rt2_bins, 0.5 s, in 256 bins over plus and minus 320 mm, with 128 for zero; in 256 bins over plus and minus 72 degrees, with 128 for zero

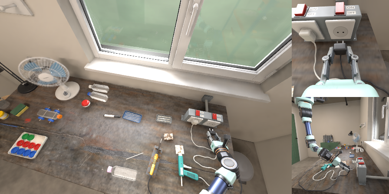R 170 -513 79, 58 -59 -56, -71 -70 0, 35. Base. Camera 258 -38 846, 45 -30 -84, -55 -84 0

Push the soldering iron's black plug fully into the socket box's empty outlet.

0 133 122 128 128 126 126 187 128 128 128
